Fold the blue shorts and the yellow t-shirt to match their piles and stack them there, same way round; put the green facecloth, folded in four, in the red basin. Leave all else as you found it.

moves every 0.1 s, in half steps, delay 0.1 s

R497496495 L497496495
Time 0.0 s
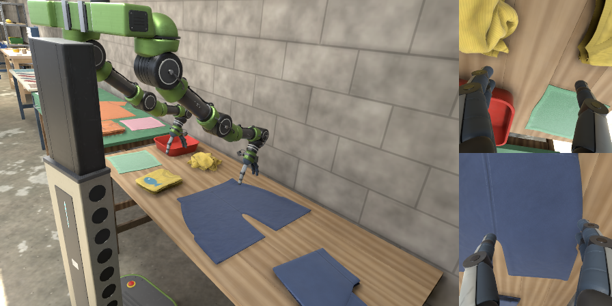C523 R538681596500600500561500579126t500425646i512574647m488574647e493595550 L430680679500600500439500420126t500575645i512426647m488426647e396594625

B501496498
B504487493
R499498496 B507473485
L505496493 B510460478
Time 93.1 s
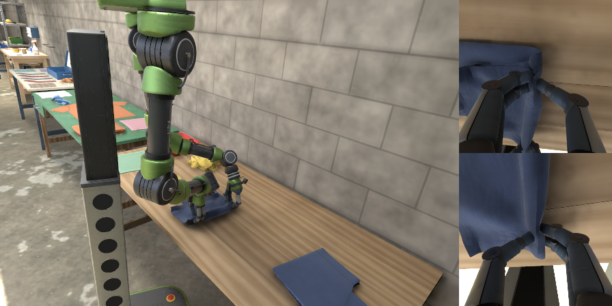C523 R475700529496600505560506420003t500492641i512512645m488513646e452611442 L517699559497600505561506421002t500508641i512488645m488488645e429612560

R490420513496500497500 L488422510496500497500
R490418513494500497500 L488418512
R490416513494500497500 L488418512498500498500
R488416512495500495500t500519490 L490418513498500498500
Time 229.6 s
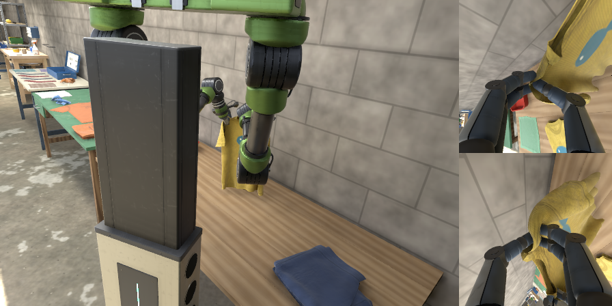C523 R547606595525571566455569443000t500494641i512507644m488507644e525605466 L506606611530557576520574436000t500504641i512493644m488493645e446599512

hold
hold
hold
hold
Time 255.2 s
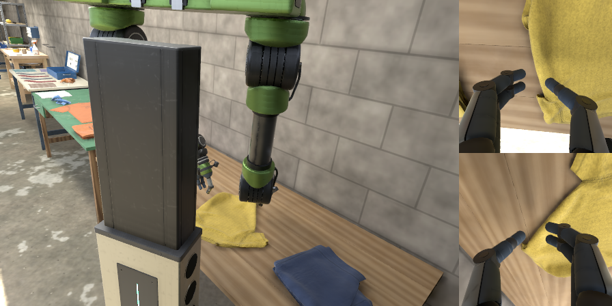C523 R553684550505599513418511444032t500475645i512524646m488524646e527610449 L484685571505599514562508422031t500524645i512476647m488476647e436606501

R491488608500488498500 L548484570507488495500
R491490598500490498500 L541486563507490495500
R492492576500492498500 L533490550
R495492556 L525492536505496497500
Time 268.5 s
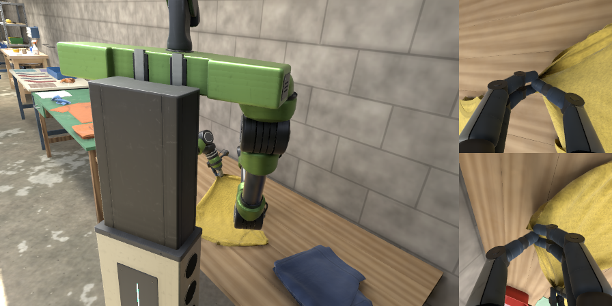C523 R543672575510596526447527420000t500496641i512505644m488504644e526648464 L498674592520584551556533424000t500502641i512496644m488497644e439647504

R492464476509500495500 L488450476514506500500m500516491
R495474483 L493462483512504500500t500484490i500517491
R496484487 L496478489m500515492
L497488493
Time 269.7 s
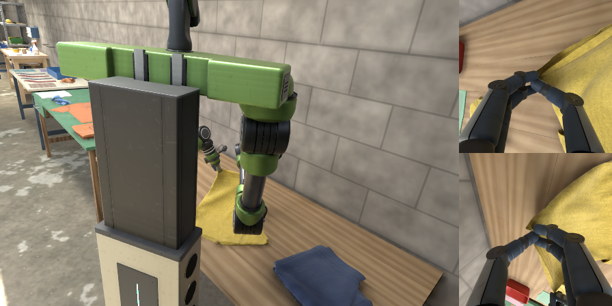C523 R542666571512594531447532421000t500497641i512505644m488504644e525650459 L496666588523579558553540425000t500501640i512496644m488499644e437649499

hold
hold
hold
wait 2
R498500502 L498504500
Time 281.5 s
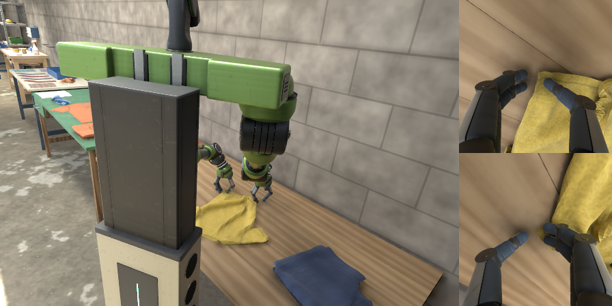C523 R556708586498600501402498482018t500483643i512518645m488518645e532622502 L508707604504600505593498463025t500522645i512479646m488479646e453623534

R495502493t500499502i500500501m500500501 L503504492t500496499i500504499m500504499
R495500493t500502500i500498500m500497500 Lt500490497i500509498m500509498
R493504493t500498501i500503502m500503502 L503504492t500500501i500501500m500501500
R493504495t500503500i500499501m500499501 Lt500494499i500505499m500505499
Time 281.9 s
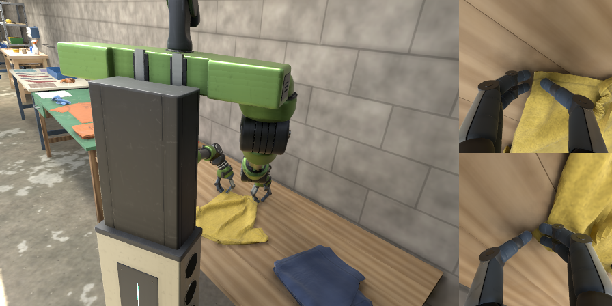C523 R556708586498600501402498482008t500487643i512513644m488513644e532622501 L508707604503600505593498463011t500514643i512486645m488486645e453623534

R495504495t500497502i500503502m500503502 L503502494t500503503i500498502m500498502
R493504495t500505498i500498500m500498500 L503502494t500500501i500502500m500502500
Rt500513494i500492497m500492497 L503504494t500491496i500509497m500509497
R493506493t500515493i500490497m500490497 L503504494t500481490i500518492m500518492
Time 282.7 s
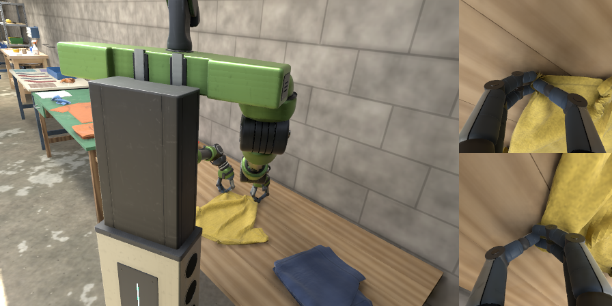C523 R554709586498600501402499481000t500498639i512503642m488504642e531623501 L509708603503600505593499463000t500505640i512493643m488494643e454623534

Rt500510495i500493497m500492497 Lt500486493m500513494
R501504496t500507497i500495498m500494498 L499504496t500488494i500512495m500512495
Rt500504499i500497500m500496500 Lt500490496i500511496m500511496
R501506494t500502500i500499500m500498500 Lt500491496i500510496m500510496
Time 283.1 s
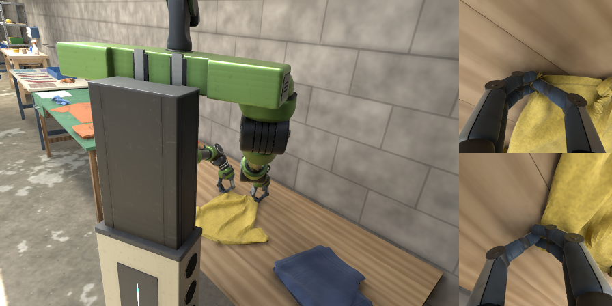C523 R554709586499600501402499481000t500498640i512503642m488504642e531622501 L510708603503600505593499463000t500505640i512493644m488494644e454622534

Rt500501501i500500501m500499501 Lt500492497i500509497m500509497
Rt500504499i500497500m500497500 L499504496t500488494i500512495m500512495
R501506494
Rt500512493i500491496m500491496 Lt500483491i500516493m500516492
R501506494t500518489i500486493m500486493 L499502496t500483490i500516492
Rt500518489m500486493 Lt500482490i500517492
R501504494 L499504496m500517492
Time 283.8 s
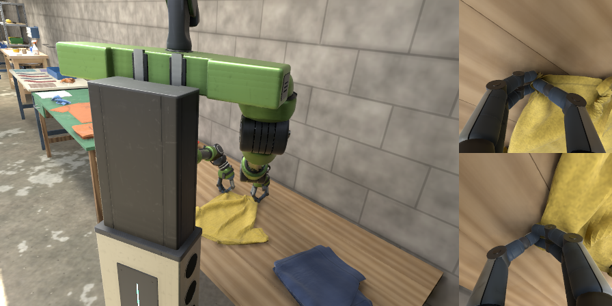C523 R554708586498600501402499481000t500498641i512503643m488503643e531622501 L510708603503600505593499463000t500505641i512494644m488494644e455622534

Rm500486493
hold
hold
L499502496
Lm500517491
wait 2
R501498494 L499496496502500500500
R501490494502498498500 L497486495504498499500
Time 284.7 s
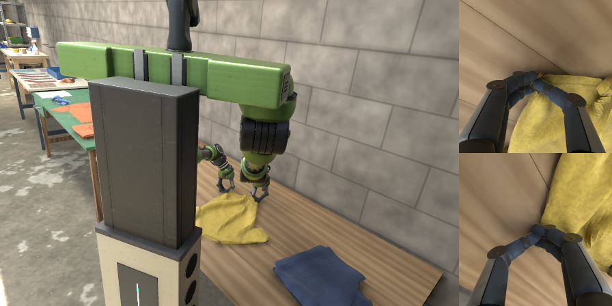C523 R554708586498600501402499481000t500499640i512502643m488503643e531623501 L510708603503600505593499463000t500505641i512494644m488494644e454623534

R501474492505494497500 L493470495510498498500
R500458490507490495500m500486493 L487454494515496496500
R500444486509486493500i500486493 L483440495517496495500
R500438484509484491500 L477434494517494493500
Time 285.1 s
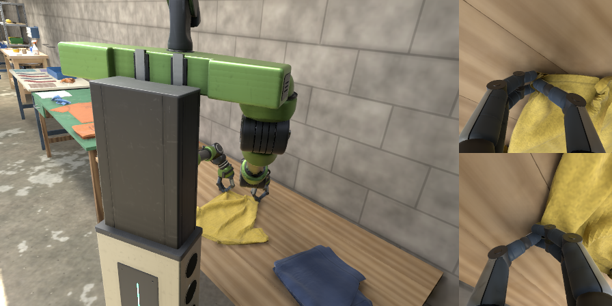C523 R554706586500600503402500479000t500500640i512502643m488502643e530627496 L509705603504600509593499464000t500505641i512494644m488494645e452629529

R505438483509484491500m500486493 L475434494519496493500
R507438483509484493500t500492505i500503503m500503503 L472438496517498493500
R506454487507488495500t500494505i500502503m500502503 L478456497513498496500
Rt500496505
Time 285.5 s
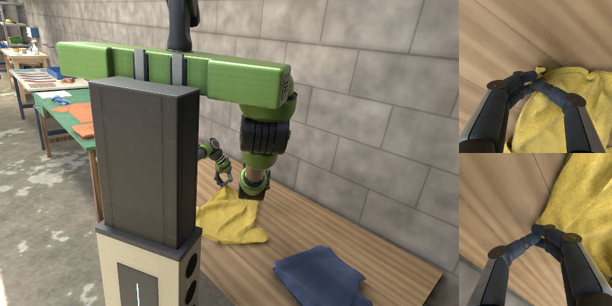C523 R555697584503600508404505471000t500499641i512503644m488503644e529635488 L506695603507598518594499466000t500505641i512494644m488494645e447637521

Rt500501500i500498499m500497499
Rt500512494i500489495m500489495 L498496498502500500500
Rt500506496i500493497m500493497
Rt500499500i500499500m500499500 L500498498
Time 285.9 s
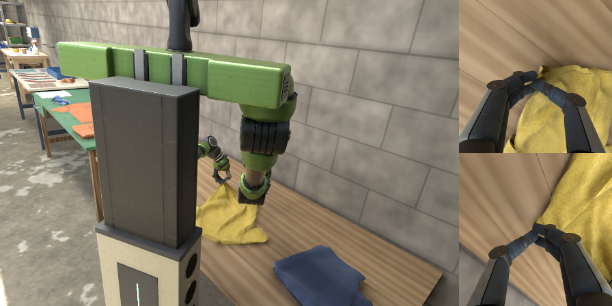C523 R555693583504599510405507468000t500497644i512503645m488503646e529637485 L504692603508597521594499467000t500505641i512494644m488494645e445638518

Rt500499501
Rm500499500
L498498498
hold
R500498500500502500500t500495500i500505500m500505500
R500498502500506500500t500484501i500516501m500515501
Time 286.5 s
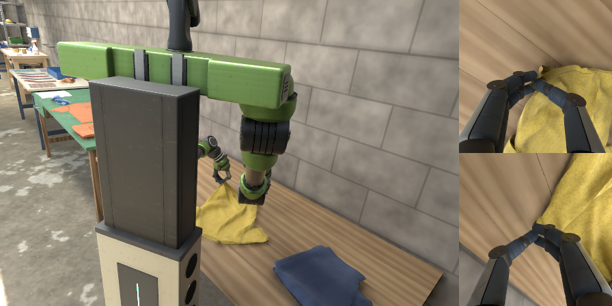C523 R555693583504599510405507468000t500495644i512503646m488503646e529637485 L504692603508597522594500466000t500505641i512494644m488494645e445639518

R499500504498510502500t500480501i500516500m500516500
R497502506498514502500t500481501i500519501m500519501
R497506508495518503500m500513500
R499508508495520503500i500508500
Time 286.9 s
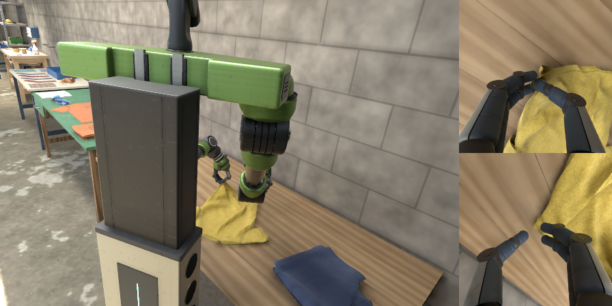C523 R555694583504600509404506472024t500477645i512519646m488519647e529635487 L504692603508597522594500466000t500505641i512494644m488494645e445639518

R498510510495520503500
R499514508497520504500
R498516510497518504500
R501518508497518504500
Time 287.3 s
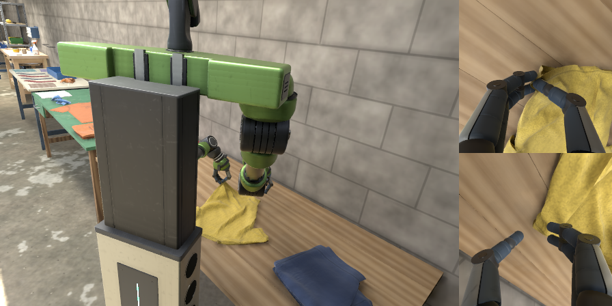C523 R555695585503600506402504482037t500472646i512526646m488527647e529631492 L504692603508597522594500466000t500505641i512494644m488494645e445639518

R501524508497518506500
R501528506497518506500
R501534506497516508500
R501536504497514506500
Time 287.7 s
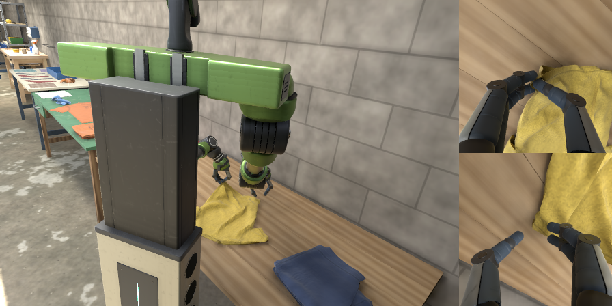C523 R555699587501600504400502491038t500472646i512527646m488527647e530625498 L504692603508597522594500466000t500505641i512494644m488494645e445639518

R501532504499510506500
R502526500499508504500
hold
hold
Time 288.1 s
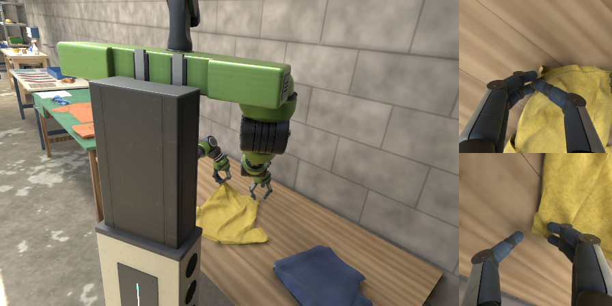C523 R555705588498600503400498498038t500472646i512527646m488527647e531617505 L504692603508597522594500466000t500505641i512494644m488494645e445639518

hold
hold
hold
hold
hold
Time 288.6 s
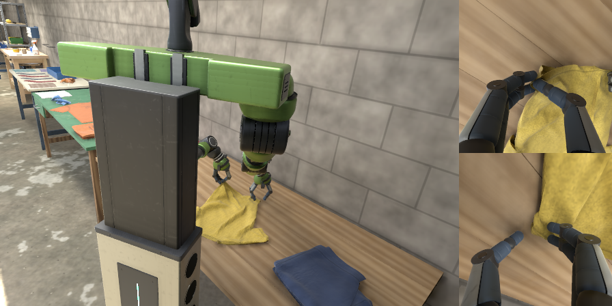C523 R555706588498600503400498499038t500472646i512527646m488527647e532615507 L504692603508597522594500466000t500505641i512494644m488494645e445639518

L500498498
R499496494
R499496492
hold
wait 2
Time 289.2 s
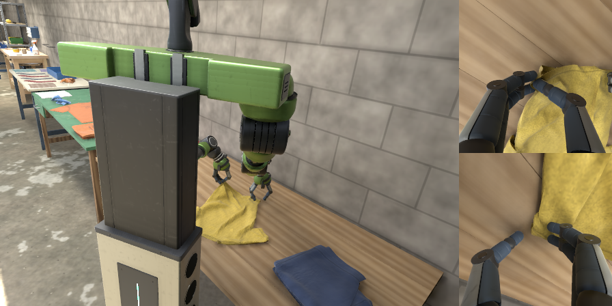C523 R555706588498600503400498499038t500472646i512527646m488527647e531616506 L504692603508597522594500466000t500505641i512494644m488494645e445639518

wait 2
R499500496
R499502496
R499504496
R501506496
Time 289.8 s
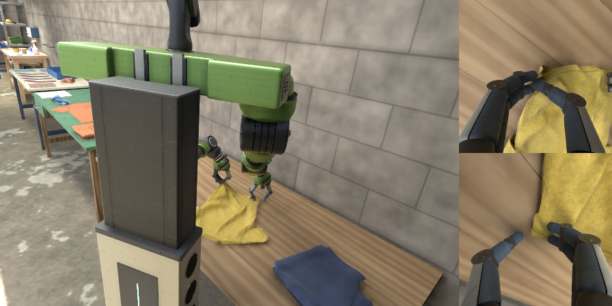C523 R555706588498600503400498499038t500472646i512527646m488527647e531616507 L504692603508597522594500466000t500505641i512494644m488494645e445639518

R501508496
R499506494
R499506492
Ri500501501
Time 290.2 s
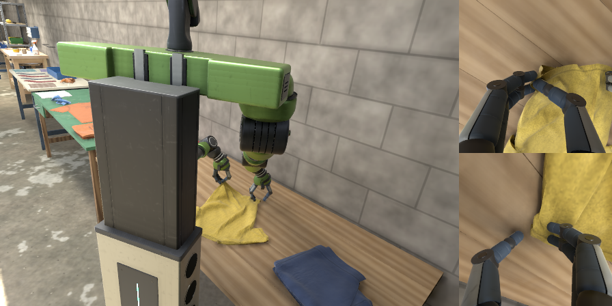C523 R555707588498600503400498499037t500472646i512526646m488526646e532610510 L504692603508597522594500466000t500505641i512494644m488494645e445639518

R500504490500500500500
hold
Rm500502501
hold
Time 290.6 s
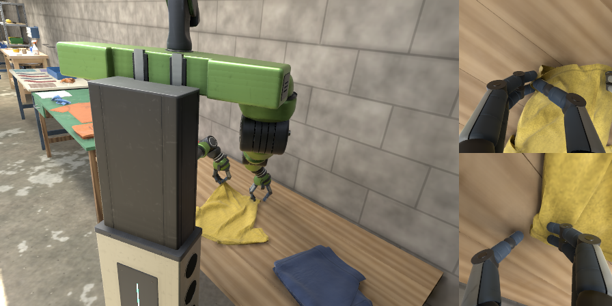C523 R555707588497600503400497499037t500472646i512526646m488526646e532609511 L504692603508597522594500466000t500505641i512494644m488494645e445638518

Ri500502502
hold
Re499490506
hold
Ri500503501
hold
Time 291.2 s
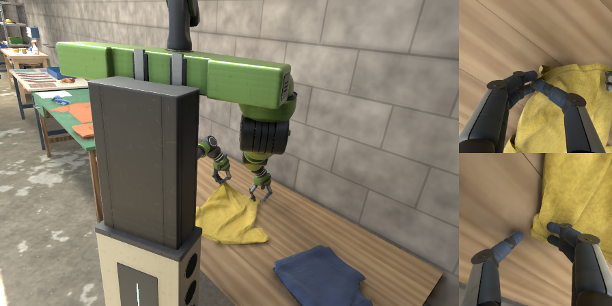C523 R555707588497600503400497499037t500472646i512526647m488527647e532608511 L504692603508597522594500466000t500505641i512494644m488494645e445638518

Rm500502501
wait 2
R498504490500502500500i500503501
R498504488500508500500
Rm500502500
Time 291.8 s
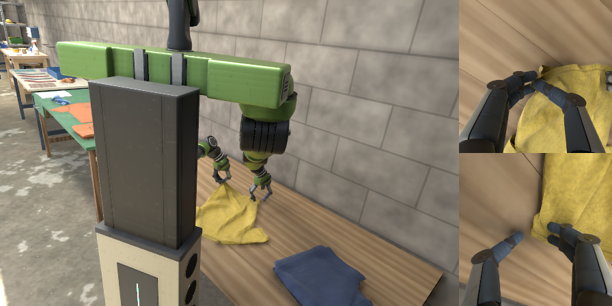C523 R555707588497600503400497499038t500472646i512526646m488527647e532607512 L504692603508597522594500466000t500505641i512494644m488494645e445638518

hold
Ri500504501
hold
Rm500502501
Ri500504502
hold
R498500490498502498500e497516491
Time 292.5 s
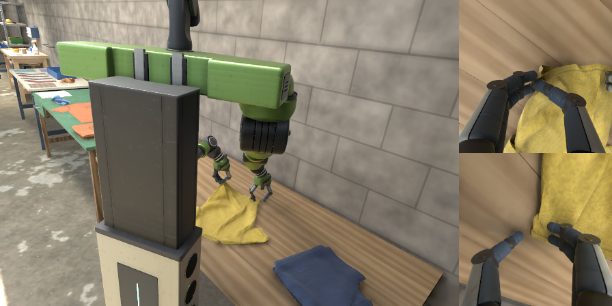C523 R555707588497600503400496502038t500472646i512527646m488527647e532607512 L504692603508597522594500466000t500505641i512494644m488494645e445638518

R497494491e496538475
R496486489i500504501e493558465
R496480489i500504501m500501500e494558461
R496478489e495542467
